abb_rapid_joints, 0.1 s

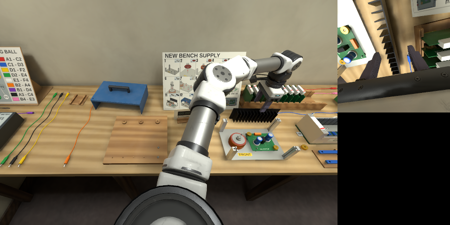R joints 15 102 107 54 71 83 -155, 750 -439 109, 0 0 -100, 100 -2 0, 60. Torso joints 670. Base. Head 0 48. Camera 249 0 610, 67 0 -74, 0 -100 0
MoveAbsJ [14.7,101.5,106.9,54.4,70.8,83.2,-155.4], vmax, fine, tool0;
g_MoveTo 59.6;
Set_torso [670.0];
Set_base [0.0,0.0,0.0];
Set_head [-0.1,48.1];

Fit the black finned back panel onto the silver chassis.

MoveAbsJ [14.7,100.7,107.3,54.7,71.2,82.2,-155.6], vmax, fine, tool0;
g_MoveTo 19.6;
Set_base [0.0,0.1,0.0];
